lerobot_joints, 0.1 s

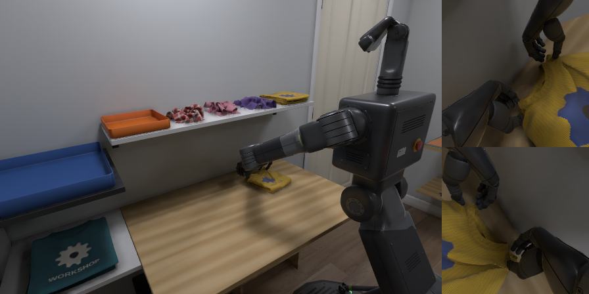R joints 58 12 -79 44 44 -24 20, 659 -72 816, 21 0 -98, 87 45 18, 21, tips 15 30 125, 21 65 125, 4 65 125, -12 63 121, -28 64 110. L joints 60 20 -91 58 27 -28 53, 633 91 814, 21 0 -98, -92 35 -19, 24, tips 15 -27 124, 21 -66 125, 4 -66 125, -13 -66 122, -28 -67 109. Torso joints 389. Base. Camera -411 877 1493, 80 -48 -35, -53 -85 -5
{"right_j1.pos": 57.9, "right_j2.pos": 12.2, "right_j3.pos": -79.2, "right_j4.pos": 44.1, "right_j5.pos": 43.7, "right_j6.pos": -24.2, "right_j7.pos": 20.2, "right_grip.pos": 21, "right_thumb_x.pos": 15.4, "right_thumb_y.pos": 29.6, "right_thumb_z.pos": 124.6, "right_index_x.pos": 20.9, "right_index_y.pos": 65.0, "right_index_z.pos": 125.1, "right_middle_x.pos": 4.1, "right_middle_y.pos": 65.2, "right_middle_z.pos": 125.1, "right_ring_x.pos": -12.4, "right_ring_y.pos": 62.6, "right_ring_z.pos": 121.2, "right_little_x.pos": -28.0, "right_little_y.pos": 63.6, "right_little_z.pos": 109.6, "left_j1.pos": 60.4, "left_j2.pos": 19.6, "left_j3.pos": -90.8, "left_j4.pos": 57.9, "left_j5.pos": 26.8, "left_j6.pos": -28.3, "left_j7.pos": 53.1, "left_grip.pos": 25, "left_thumb_x.pos": 14.8, "left_thumb_y.pos": -27.3, "left_thumb_z.pos": 124.4, "left_index_x.pos": 21.2, "left_index_y.pos": -66.5, "left_index_z.pos": 125.1, "left_middle_x.pos": 4.0, "left_middle_y.pos": -66.5, "left_middle_z.pos": 125.0, "left_ring_x.pos": -12.5, "left_ring_y.pos": -65.5, "left_ring_z.pos": 121.5, "left_little_x.pos": -28.3, "left_little_y.pos": -67.0, "left_little_z.pos": 109.4, "t1.pos": 388.6, "forward.pos": 0.0, "left.pos": 0.0, "turn_left.pos": 0.0}

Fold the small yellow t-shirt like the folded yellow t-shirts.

{"right_j1.pos": 58.7, "right_j2.pos": 10.8, "right_j3.pos": -79.7, "right_j4.pos": 40.6, "right_j5.pos": 47.5, "right_j6.pos": -22.9, "right_j7.pos": 16.7, "right_grip.pos": 30, "right_thumb_x.pos": 15.4, "right_thumb_y.pos": 25.6, "right_thumb_z.pos": 123.6, "right_index_x.pos": 20.9, "right_index_y.pos": 68.0, "right_index_z.pos": 125.1, "right_middle_x.pos": 4.1, "right_middle_y.pos": 67.5, "right_middle_z.pos": 125.2, "right_ring_x.pos": -12.4, "right_ring_y.pos": 68.0, "right_ring_z.pos": 121.3, "right_little_x.pos": -28.0, "right_little_y.pos": 69.6, "right_little_z.pos": 109.6, "left_j1.pos": 61.1, "left_j2.pos": 18.4, "left_j3.pos": -91.3, "left_j4.pos": 55.1, "left_j5.pos": 29.0, "left_j6.pos": -26.8, "left_j7.pos": 51.4, "left_grip.pos": 28, "left_thumb_x.pos": 15.2, "left_thumb_y.pos": -25.9, "left_thumb_z.pos": 124.3, "left_index_x.pos": 21.2, "left_index_y.pos": -67.0, "left_index_z.pos": 125.4, "left_middle_x.pos": 4.0, "left_middle_y.pos": -67.7, "left_middle_z.pos": 124.7, "left_ring_x.pos": -12.5, "left_ring_y.pos": -67.6, "left_ring_z.pos": 121.6, "left_little_x.pos": -27.2, "left_little_y.pos": -69.5, "left_little_z.pos": 109.4, "t1.pos": 388.6, "forward.pos": 0.1, "left.pos": 0.0, "turn_left.pos": 0.0}
